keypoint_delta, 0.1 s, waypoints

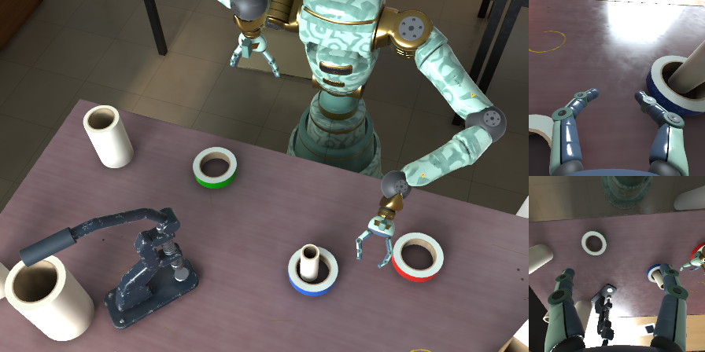R -62 875 843, 0 100 0, 94 0 -34, 83, tips 0 -50 96, 0 49 97. L 177 1168 538, -36 50 -79, -91 0 41, 36, tips 0 24 96, 0 -23 97. Camera 2025, -4 84 55, 100 5 0

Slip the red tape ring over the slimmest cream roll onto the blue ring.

R499500500500500500500500500 L539498513518500485532500497t500500500i500500500
